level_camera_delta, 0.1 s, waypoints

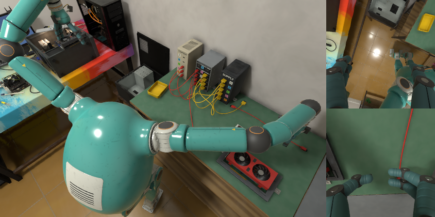R 577 842 441, 9 99 -8, 70 0 71, 30, tips 0 -24 129, 12 23 131, -12 23 131. L -483 502 853, 0 100 0, 91 0 -41, 126, tips 0 75 145, 12 -74 147, -12 -74 147. Base. Camera 1722, -3 79 62, 100 4 0

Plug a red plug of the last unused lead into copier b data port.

R500500500501500500501t500500500i500500500m500500500 L500500500500500500500 B509477500
